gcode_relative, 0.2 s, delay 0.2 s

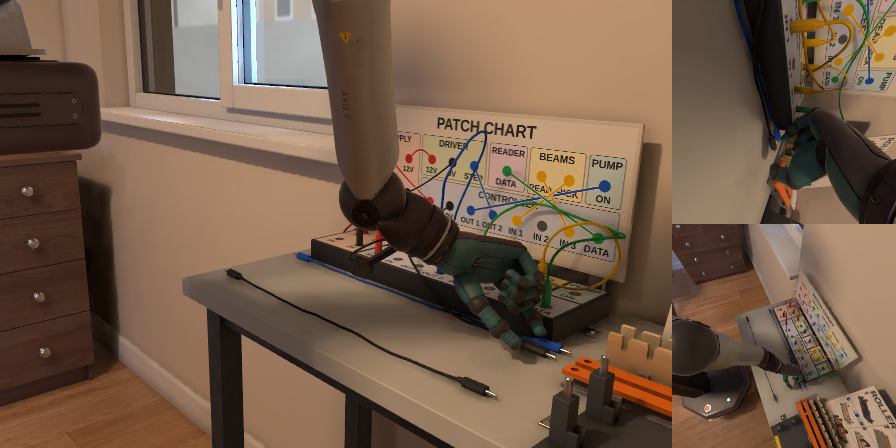R 522 -333 30, 2 -73 -68, 100 2 0, 23, tips 15 20 124, 15 73 125, 6 43 74, -10 40 66, -22 39 59. Base. Camera -98 -701 332, 64 73 -25, 75 -66 1

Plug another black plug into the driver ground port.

G91 G1 X-1.3 Y0.1 Z-5.8 A0.0 B0.0 C0.5 S23.0
